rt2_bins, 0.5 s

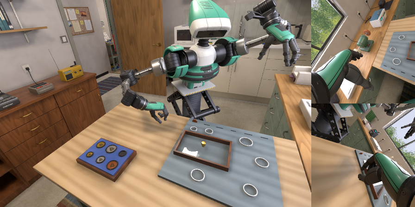R 290 -408 81, 21 24 -95, 2 97 25, 5, tips 15 33 124, 15 61 125, 6 44 75, -10 41 66, -22 39 60. L 493 27 363, 0 0 -100, -100 0 0, 96, tips 15 12 123, 21 -106 124, 4 -106 125, -13 -107 122, -28 -104 102. Base. Camera 905 -671 564, -81 31 -49, 39 92 -8

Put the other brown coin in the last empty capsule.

0 138 199 124 101 142 194 241 128 128 128 128 128 128 128 128 128 128 128 128 128 128 128 128 128 128 128 128 128 0 128 128 128 128 128 128 128 128 128 128 128 128 128 128 128 128 128 128
